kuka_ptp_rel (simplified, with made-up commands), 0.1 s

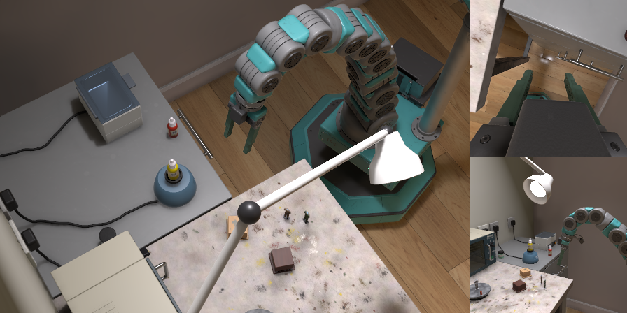R joints 22 5 -3 9 10 37 -11, 535 -107 792, 24 -2 -97, -5 -100 0, 51. Torso joints 102. Camera 1243 450 2403, -37 -29 -88, -65 76 2

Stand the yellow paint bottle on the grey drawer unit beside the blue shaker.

PTP_REL {A1 -0.25, A2 -0.32, A3 0.26, A4 0.21, A5 0.26, A6 -1.22, A7 0.40}
GRIP(44.0)
